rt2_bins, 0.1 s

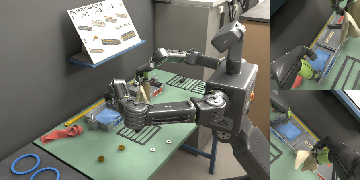R 535 -51 180, 7 1 -100, 99 11 7, 0, tips 15 46 122, 23 57 125, 5 55 124, -10 43 56, -22 42 51. L 582 158 130, 7 -5 -100, -82 57 -8, 39, tips 15 -20 124, 23 -74 125, 6 -74 125, -10 -40 66, -21 -39 60. Base. Camera -198 1166 915, 48 -74 -48, -85 -52 -5

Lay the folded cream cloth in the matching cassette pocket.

0 126 128 127 129 127 114 255 128 128 128 128 128 128 128 128 128 128 128 128 128 128 128 128 128 128 128 128 128 150 128 128 128 128 128 128 128 128 128 128 128 128 128 128 128 128 128 128
